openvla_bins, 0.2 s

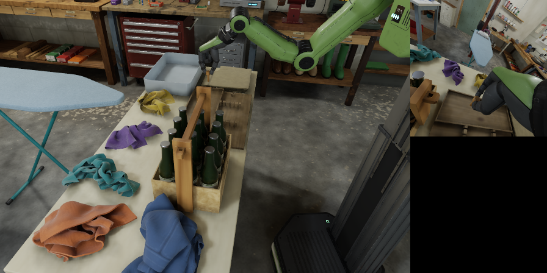R 12 -255 1079, -2 83 56, -89 -27 36, 4, tips 16 33 124, 16 59 125, 7 45 63, -10 43 55. Base. Camera 773, 1 -79 -61

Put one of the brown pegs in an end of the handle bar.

124 137 98 126 111 118 1 128 128 128 128 128 128 128 128 128 128 128 128 128 128 128
